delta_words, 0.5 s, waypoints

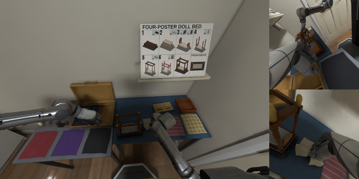R 149 706 315, -6 99 -14, -6 14 99, 0, tips 18 48 132, 25 60 135, 6 57 133, -11 47 60. L -276 617 277, 1 100 0, -99 1 -10, 28, tips 15 -29 134, 25 -73 136, 6 -73 135, -11 -74 131. Base. Head -4 45. Camera 784, 0 71 71, 100 0 0

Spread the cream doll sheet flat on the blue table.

R right 1 down 2 near 6 tipnear 2t502521490i498486494m500493496r500500500 L right 0t500500500i500500499r500500500 B500500500
